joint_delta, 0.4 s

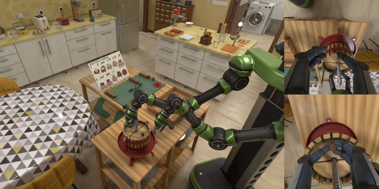R joints 6 52 69 15 -86 146, 778 -280 948, 2 -14 -99, -87 -48 5, 7, tips 0 -12 144, 12 13 146, -12 9 145. L joints -36 51 81 -30 -101 -128, 648 -133 1007, 8 -17 -98, 90 44 -1, 25, tips 0 22 146, 12 -20 147, -12 -20 146. Torso joints 490. Base. Camera 981 543 1844, -26 -76 -60, -95 30 2

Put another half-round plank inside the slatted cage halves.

R504504488515494507493t500520490i500475486m500488496 L500500499500500500499t500500500i500500500m500500500 B500500500
